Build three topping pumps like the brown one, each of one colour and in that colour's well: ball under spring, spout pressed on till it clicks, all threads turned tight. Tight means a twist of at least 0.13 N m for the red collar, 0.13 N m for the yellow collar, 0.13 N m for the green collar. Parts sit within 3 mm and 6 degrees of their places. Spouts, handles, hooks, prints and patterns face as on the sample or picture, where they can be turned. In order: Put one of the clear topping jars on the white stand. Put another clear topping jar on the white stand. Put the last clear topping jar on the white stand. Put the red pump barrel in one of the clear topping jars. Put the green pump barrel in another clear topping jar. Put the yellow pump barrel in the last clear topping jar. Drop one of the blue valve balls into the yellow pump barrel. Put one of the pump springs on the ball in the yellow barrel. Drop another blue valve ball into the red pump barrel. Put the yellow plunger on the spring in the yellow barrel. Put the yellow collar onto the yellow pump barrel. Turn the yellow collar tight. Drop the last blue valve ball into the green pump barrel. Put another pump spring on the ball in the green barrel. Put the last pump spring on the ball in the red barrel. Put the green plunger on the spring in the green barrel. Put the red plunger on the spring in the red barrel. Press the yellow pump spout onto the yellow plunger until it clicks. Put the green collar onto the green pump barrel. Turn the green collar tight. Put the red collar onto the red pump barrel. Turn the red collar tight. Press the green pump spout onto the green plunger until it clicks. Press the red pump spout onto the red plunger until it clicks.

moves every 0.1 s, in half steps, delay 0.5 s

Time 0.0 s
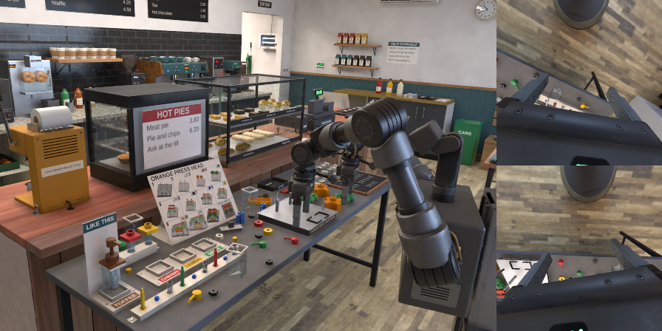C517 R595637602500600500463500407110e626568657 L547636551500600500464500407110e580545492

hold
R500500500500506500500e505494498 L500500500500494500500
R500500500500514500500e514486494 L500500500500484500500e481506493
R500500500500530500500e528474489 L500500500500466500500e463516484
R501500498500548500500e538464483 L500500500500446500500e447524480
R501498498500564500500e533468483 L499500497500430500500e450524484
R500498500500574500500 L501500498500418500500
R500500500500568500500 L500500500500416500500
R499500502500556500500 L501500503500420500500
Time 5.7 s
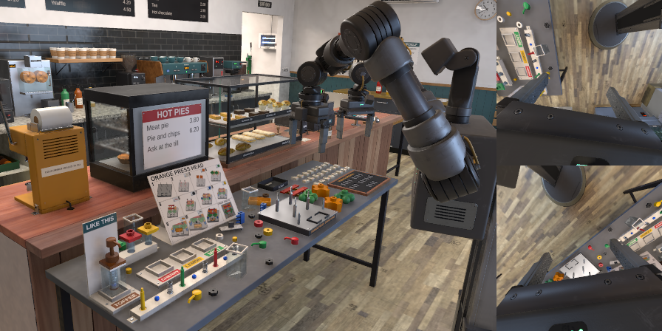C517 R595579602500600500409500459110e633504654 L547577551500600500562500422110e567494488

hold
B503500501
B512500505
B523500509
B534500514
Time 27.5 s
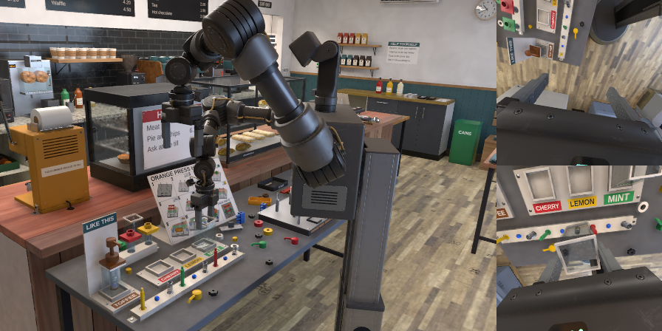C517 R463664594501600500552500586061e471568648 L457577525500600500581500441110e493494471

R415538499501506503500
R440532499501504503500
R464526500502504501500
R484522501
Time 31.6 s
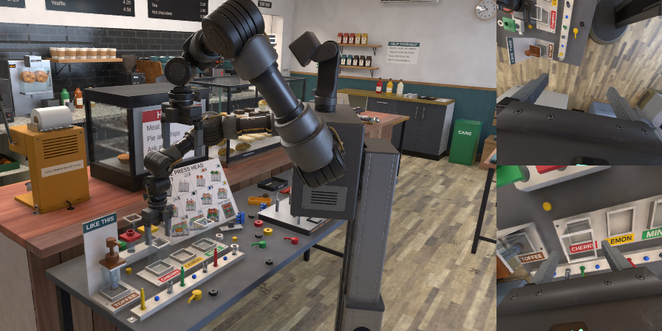C517 R424678594500600500560500580081e467581626 L457577525500600500581500441110e493494471

R500436500
R502458501
R502480501
R500492500
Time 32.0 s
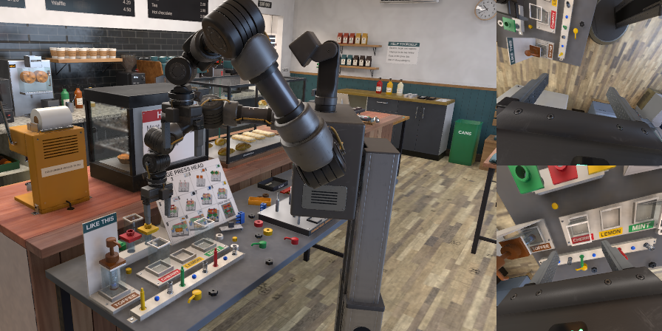C517 R424657594500600500560501580081e467566631 L457577525500600500581500441110e493494471

hold
hold
hold
B503500500
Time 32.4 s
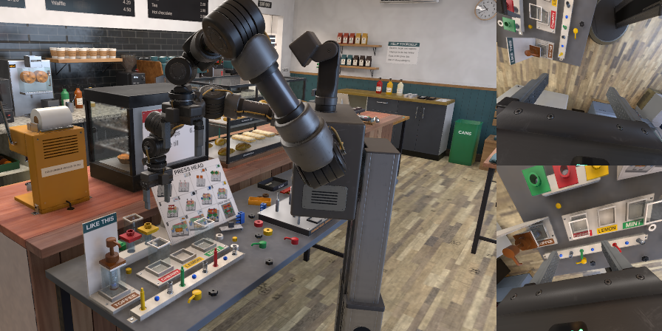C517 R424644594499600500560501580081e468556632 L457577525500600500581500441110e493494471

B513500500
B526500500
B540500501
B550500501
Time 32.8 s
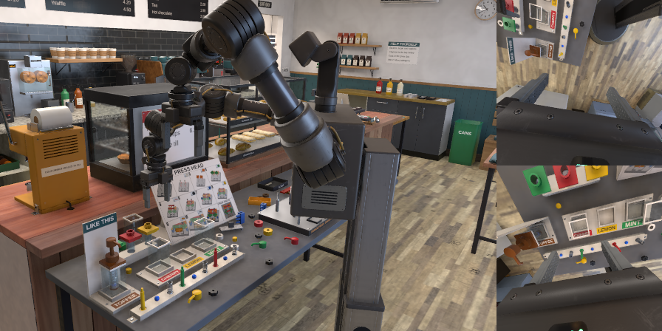C517 R424644594500600500560500580081e468556632 L457577525500600500581500441110e493494471

B557500501
B560500501
B559500501
B554500501
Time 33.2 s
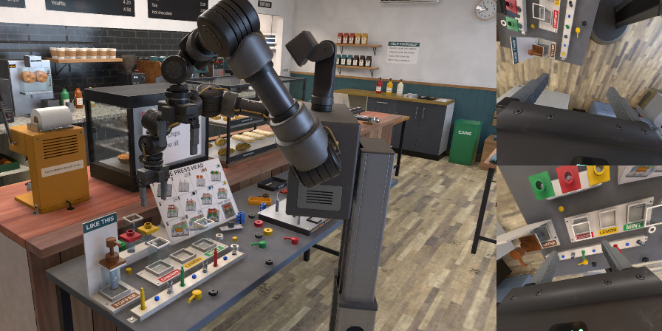C517 R418643595499600500560501580081e463556633 L452576526499600500580501441110e488494472

B547500500
B537500500
B523500500
hold
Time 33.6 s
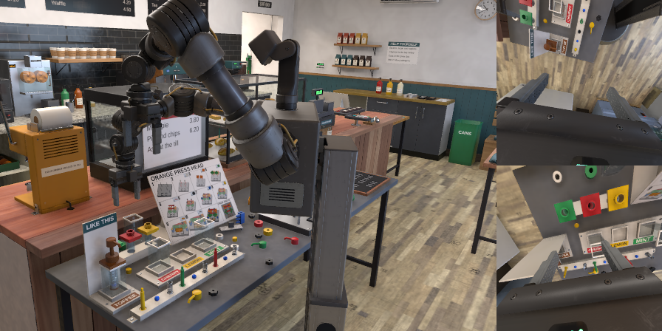C517 R392645598500600500560500580081e441556635 L425577529500600500581500441110e465494474

hold
hold
hold
hold
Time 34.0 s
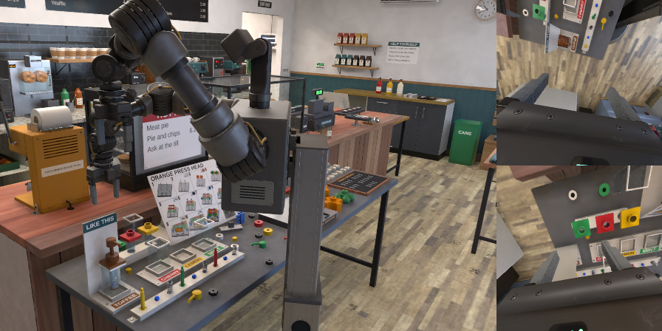C517 R374645600500600500560500580081e421556637 L407577531500600500581500441110e445494477

hold
hold
hold
hold
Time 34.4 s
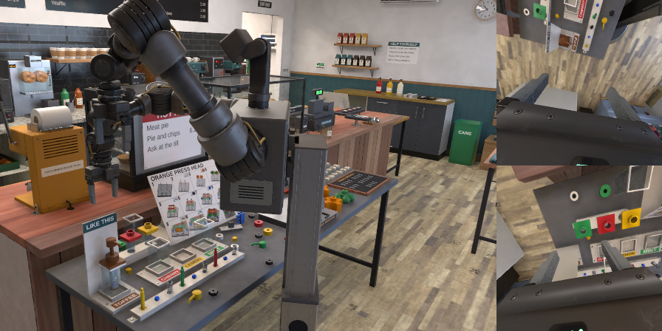C517 R375644599499600500560501580081e419556637 L409576531500600500581500441110e443494477

hold
hold
R499508511 L498502490
R502516523 L497502480
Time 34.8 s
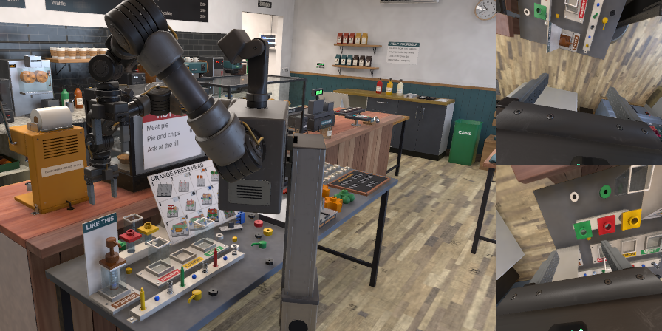C517 R373645600500600500560500580081e419556638 L407577531500600500581500441110e443494477

R509530545500502500500 L500500473
R515540564 L502498474e499508475
R518552583500502500500 L505498482
R518558592500502500500
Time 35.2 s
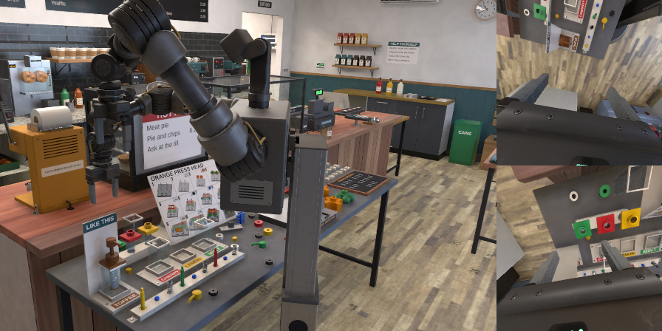C517 R374644600499600500560501580081e419556638 L408576531500600500581500441110e443494477

R515562598500504500500
R518562597500504500500
R518560597500504500500
R519560595
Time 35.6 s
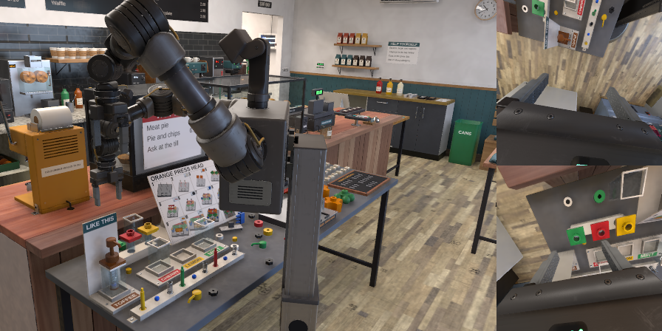C517 R376651609500600500561500579081e420559645 L408577526500600500581500441110e444495473

R519560595500502500500
R517558590500502500500e523526548
R515552577e519522537
R511542557502502501500e514520525
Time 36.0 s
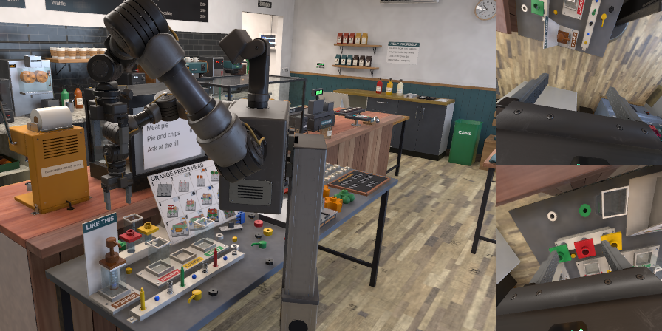C517 R379662628500600500562500578081e423566659 L407577526500600500581500441110e444496472

R507532535
R503526520
R502518510
R501512503
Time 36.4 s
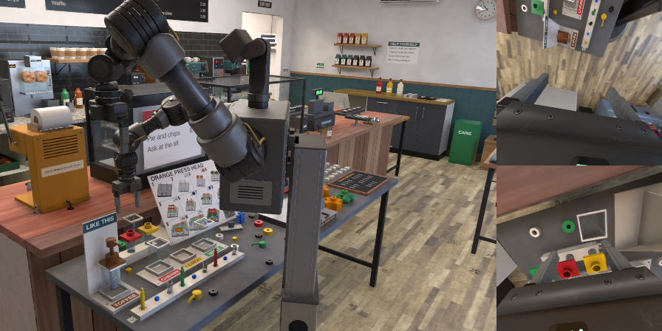C517 R383674645500600500564500577081e428572670 L408577526500600500581500441110e444496472

R500508500
hold
hold
hold
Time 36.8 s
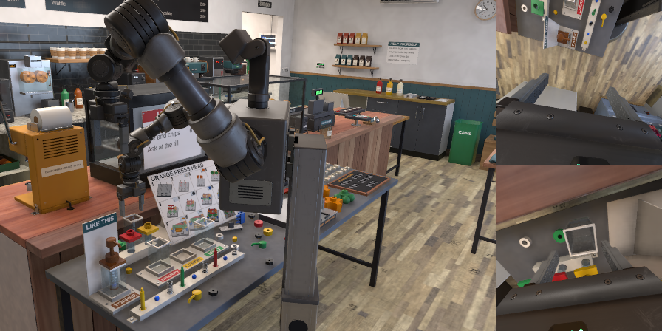C517 R384680652500600500564500577081e431576674 L408577526500600500581500441110e444496472

hold
R501508507498506499500
R500520513498508499500
R498532513
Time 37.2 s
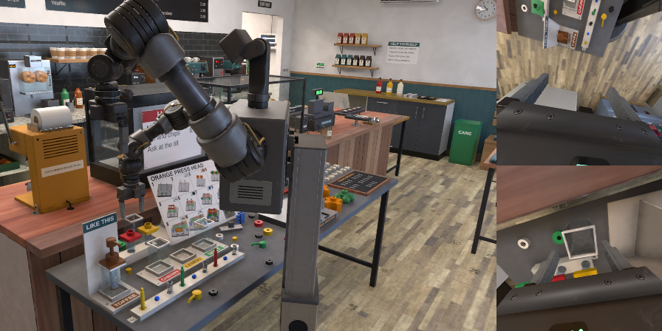C517 R384682652500600500564500577081e431577673 L408577526500600500581500441110e444496472

R497538505500502500500
R500538500
R501532498
R501518498
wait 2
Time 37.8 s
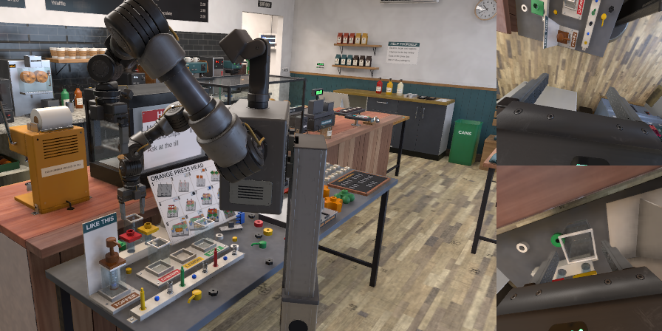C517 R384685654500600500567500574081e431580673 L408577526500600500581500441110e444496472

R500500500500500500475
hold
L500500500
hold
